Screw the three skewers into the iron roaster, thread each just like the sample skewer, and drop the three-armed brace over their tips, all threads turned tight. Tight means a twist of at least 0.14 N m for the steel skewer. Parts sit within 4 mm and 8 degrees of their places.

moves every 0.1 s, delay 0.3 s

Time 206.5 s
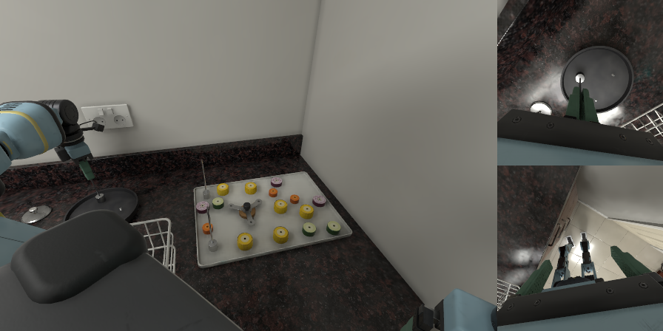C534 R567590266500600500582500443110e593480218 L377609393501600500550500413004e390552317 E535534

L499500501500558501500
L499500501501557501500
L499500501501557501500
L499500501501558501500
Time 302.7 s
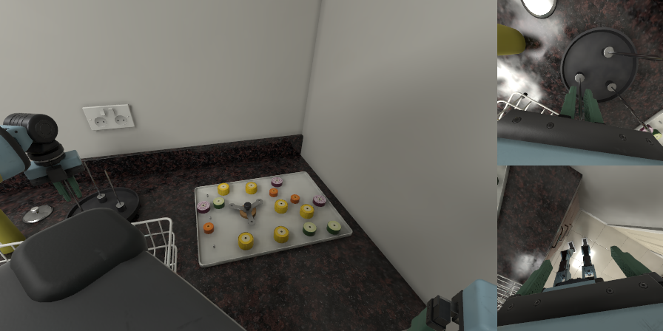C534 R566581265505600507582500443110e591476210 L379609370501600501555499583015e375557292 E535534

L500500500499443500500e500502500
L500500500500443499500
L500500500500443499500
L500500500499443499500e500502501
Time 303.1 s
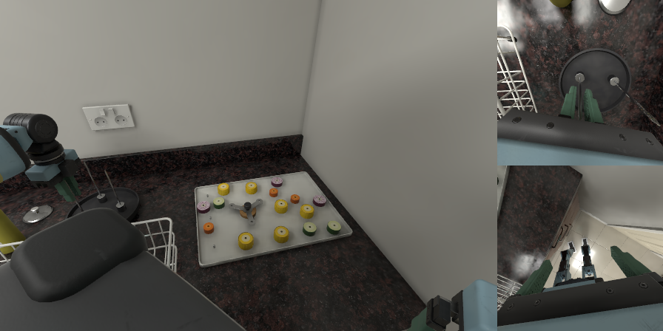C534 R566581265505600507582500443110e591476210 L379608370500600501483499599015e375558292 E535534

L500500500499443499500
L500500500499443500500
L500500500499443500500e500503500
L500500500500443499500
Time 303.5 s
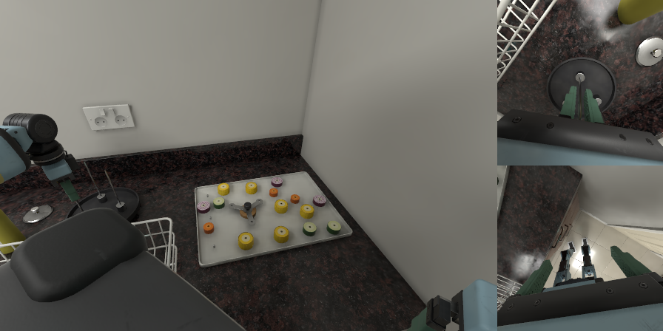C534 R566581265505600507582500443110e591476210 L379609370501600501409500541015e375559292 E535534

L500500500500443499500
L500500500499443499500e501503502
L500500500499442499500
L500500500499442500500
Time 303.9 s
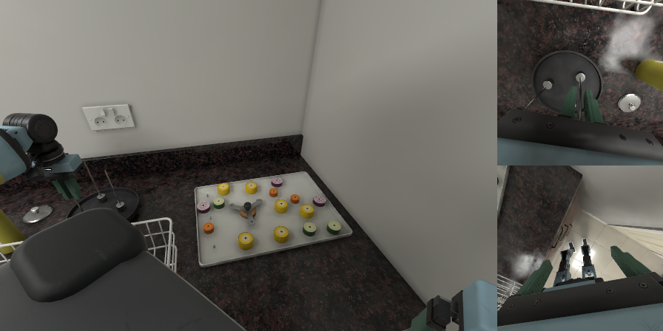C534 R566581265505600507582500443110e591476210 L379608370501600501409501458015e376559292 E535534

L500500500500443500500e500503500
L500500500500444499500
L500500500500443499500
L500500500499443499500e501504501
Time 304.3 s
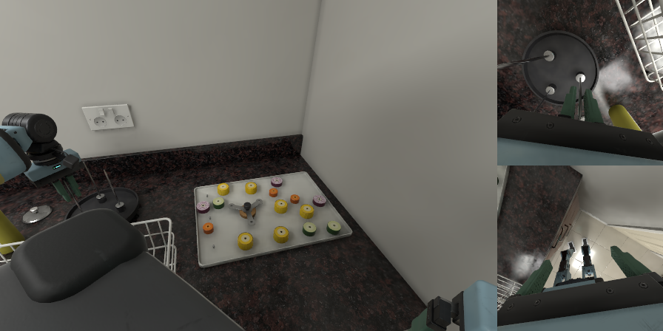C534 R566581265505600507582500443110e591476210 L379608370500600501474501403015e376560292 E535534

L501500500499443499500
L500500500499443500500
L500500500500443500500e500502500
L500500500500455500500
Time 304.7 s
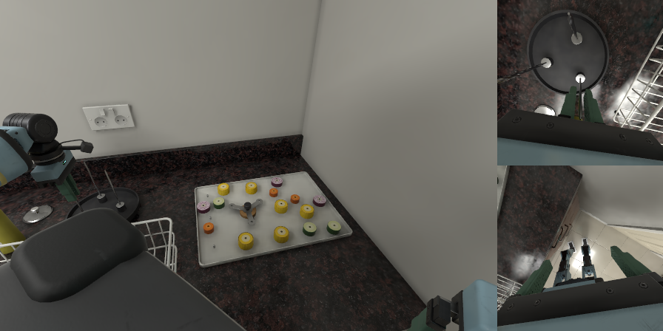C534 R566581265505600507582500443110e591476210 L379608370501600501557500418015e376562292 E535534

L500500500500479500500
L500500500500495500500
hold
hold
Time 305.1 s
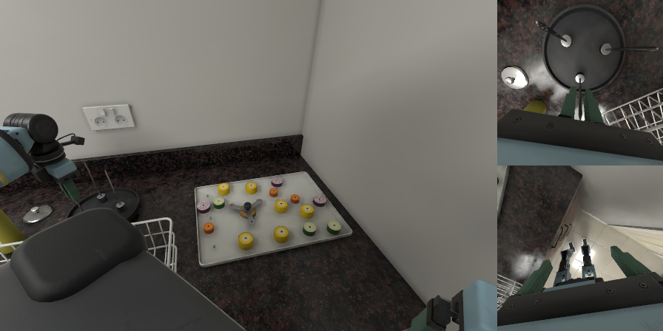C534 R566581265505600507582500443110e591476210 L379608370500600501590500456015e376562293 E535534

L500500500500500500485
hold
hold
hold
hold
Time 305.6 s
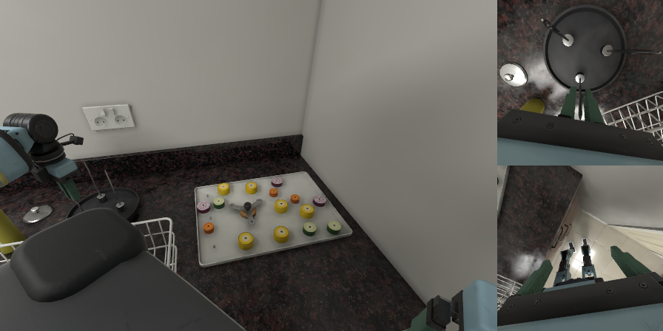C534 R566581265505600507582500443110e591476210 L379608370500600501590500456005e376562292 E535534

hold
L500500500500513500500
L500500500500536500500
L500500500500552500500e500500501
L500500500500557500500
L500500500501557501500
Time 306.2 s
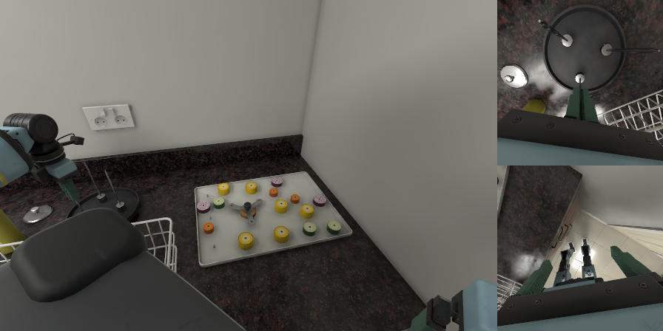C534 R566581265505600507582500443110e591476210 L379608370500600501582500443004e376561292 E535534

L500500500501557501500e499499499
L500500500501558501500
L500500500501558501500
L500500500502558501500e499499499
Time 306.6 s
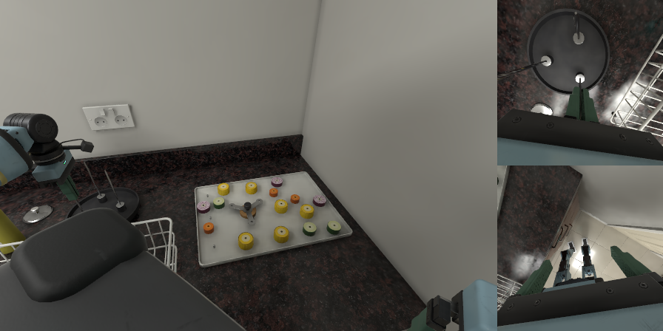C534 R566581265505600507582500443110e591476210 L379608370501600500501500400004e376561293 E535534

L500500500502557501500
L500500501502557500500e499501498
L500500500502558500500
L500500500502557500500
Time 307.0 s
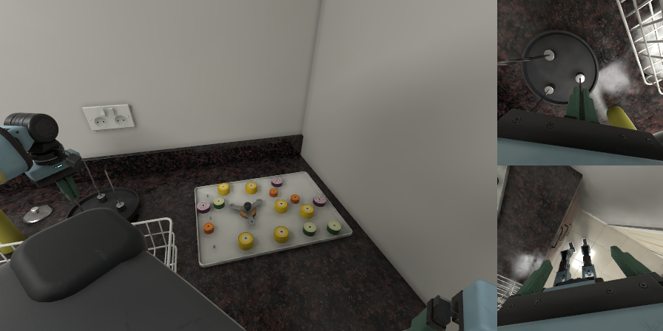C534 R566581265505600507582500443110e591476210 L379609370500600499424500435004e376559293 E535534

L500500500502557500500e499501497
L500500500502557499500
L500500500501558499500
L500500500501557500500e499499499
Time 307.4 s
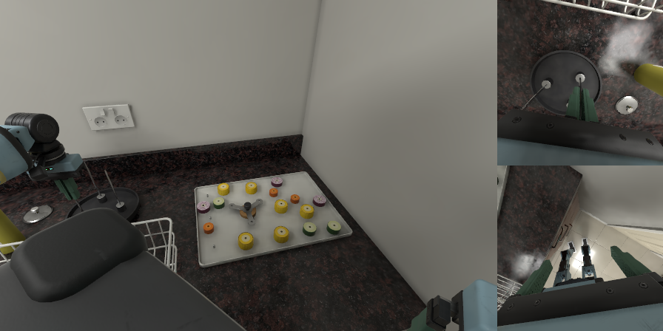C534 R566581265505600507582500443110e591476210 L379609370500600500400500505004e376559293 E535534

L500500500501557500500
L500500500501557500500
L500500500501558500500e500502500
L500500500501558500500
